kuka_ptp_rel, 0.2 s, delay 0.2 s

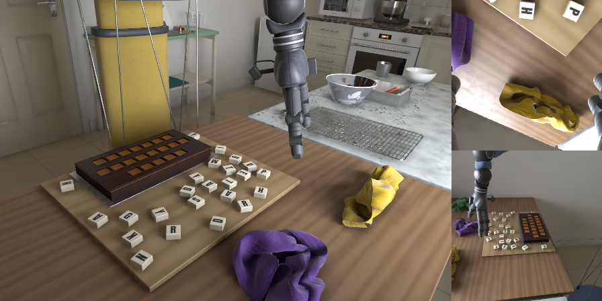R joints 83 26 -104 82 -60 -11 15, 910 -84 181, 22 11 -97, -63 77 -5, 152, tips 0 -92 177, 15 90 178, -15 90 178. Torso joints 885. Base. Camera 1334 -627 475, -69 56 -46, 61 79 4

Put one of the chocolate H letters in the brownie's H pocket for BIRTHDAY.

PTP_REL {A1 2.08, A2 -0.37, A3 -2.29, A4 -0.22, A5 -1.77, A6 3.71, A7 1.11}
SET_torso({t1 -1.1})
